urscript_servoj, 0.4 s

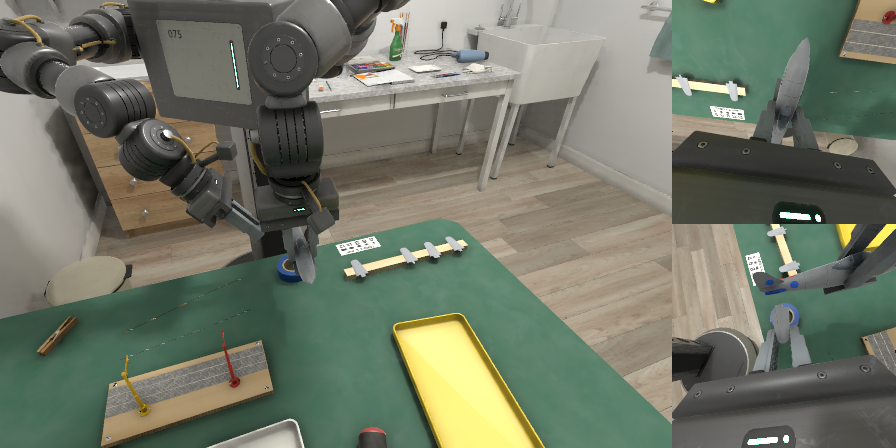R joints 96 -13 -103 77 -36 21 -113, 422 257 107, -26 60 -76, 84 53 13, 17. L joints -48 141 31 110 -54 27 3, 470 369 126, -12 -4 -99, 53 -85 -3, 24. Torso joints 637. Camera 886 571 512, -76 -27 -59, -33 95 0
servoj([1.6693, -0.2288, -1.8059, 1.3458, -0.6361, 0.3707, -1.9776]) # right
rq_move(215) # right
servoj([-0.8361, 2.4624, 0.5417, 1.9181, -0.9400, 0.4788, 0.0447]) # left
rq_move(200) # left
set_torso([0.637])

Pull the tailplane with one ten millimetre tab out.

servoj([1.6582, -0.2308, -1.7868, 1.3525, -0.6358, 0.3264, -1.9286]) # right
rq_move(225) # right
servoj([-0.7625, 2.3297, 0.4060, 1.8587, -0.9781, 0.5148, -0.1263]) # left
rq_move(211) # left
